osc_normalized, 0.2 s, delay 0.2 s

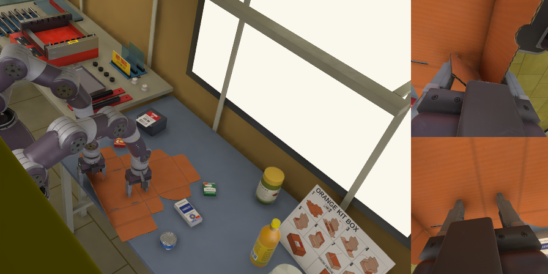R 500 -55 15, 0 0 -100, 100 -1 0, 66. L 352 71 20, 0 1 -100, -100 1 0, 82. Base. Camera -56 -1058 1358, 49 58 -65, 84 -52 17

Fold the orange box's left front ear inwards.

[0.001, 0.002, 0.000, 0.000, 0.000, 0.000, -0.40, -0.004, 0.000, 0.001, -0.005, 0.000, 0.001, 0.03, 0.000, 0.000, 0.000]
